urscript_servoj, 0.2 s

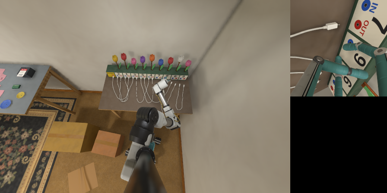R joints -37 8 62 117 7 -73 48, -29 -781 916, -4 -64 -77, -5 -77 64, 46, tips 0 54 154, 15 8 200, -15 8 199. Torso joints 490. Base. Head -72 66. Camera -11 -66 1991, 12 -38 -92, -95 -31 0
servoj([-0.6464, 0.1364, 1.0845, 2.0352, 0.1269, -1.2714, 0.8415])
rq_move(188)
set_thumb([0.000, 0.054, 0.154])
set_index([0.015, 0.008, 0.200])
set_middle([-0.015, 0.008, 0.199])
set_torso([0.490])
set_base([0.000, 0.000, 0.0000])
set_head([-1.2604, 1.1511])

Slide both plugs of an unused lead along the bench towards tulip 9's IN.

servoj([-0.6907, 0.1221, 1.1681, 1.9820, 0.1673, -1.2404, 0.8457])
set_thumb([0.000, 0.053, 0.154])
set_index([0.015, 0.009, 0.200])
set_base([0.000, 0.000, -0.0001])
